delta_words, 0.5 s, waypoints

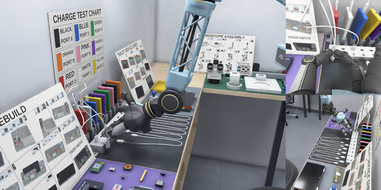R -120 483 887, -80 56 24, 28 -1 96, 1, tips 0 -12 175, 30 125 157, 0 12 178, -30 125 157. Base. Camera 574, 0 36 93, 100 -1 0

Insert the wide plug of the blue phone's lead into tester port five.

R right 22 up 5 away 22 tipaway 0 close 1t500502499i500500500m500497499r500500500 B500500500
